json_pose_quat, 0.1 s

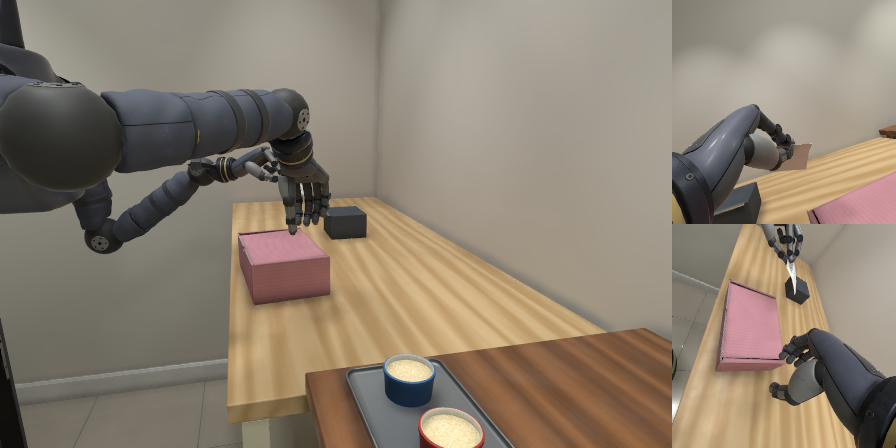R 533 -166 168, 1 3 -100, 44 90 3, 40, tips 15 19 124, 21 74 125, 4 74 125, -12 75 122, -27 77 109. L 555 121 214, 72 -48 -49, -57 -2 -82, 0, tips 15 -39 124, 23 -49 125, 6 -54 123, -10 -42 57, -22 -42 52. Base. Camera 404 -914 357, 25 94 -25, 97 -26 0
{"right": {"position": [0.533, -0.166, 0.168], "rotation": [0.001, -0.223, -0.975, -0.015], "gripper": 0.040, "thumb": [0.015, 0.019, 0.124], "index": [0.021, 0.074, 0.125], "middle": [0.004, 0.074, 0.125], "ring": [-0.012, 0.075, 0.122], "little": [-0.027, 0.077, 0.109]}, "left": {"position": [0.555, 0.121, 0.214], "rotation": [0.160, -0.530, 0.682, -0.477], "gripper": 0.000, "thumb": [0.015, -0.039, 0.124], "index": [0.023, -0.049, 0.125], "middle": [0.006, -0.054, 0.123], "ring": [-0.010, -0.042, 0.057], "little": [-0.022, -0.042, 0.052]}, "base": [0.000, 0.000, 0.000]}

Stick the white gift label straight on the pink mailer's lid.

{"right": {"position": [0.545, -0.172, 0.164], "rotation": [0.011, -0.151, -0.989, 0.001]}, "left": {"position": [0.541, 0.070, 0.215], "rotation": [0.166, -0.535, 0.680, -0.473], "thumb": [0.017, -0.044, 0.123], "index": [0.023, -0.050, 0.125], "middle": [0.006, -0.053, 0.123], "little": [-0.021, -0.042, 0.052]}}
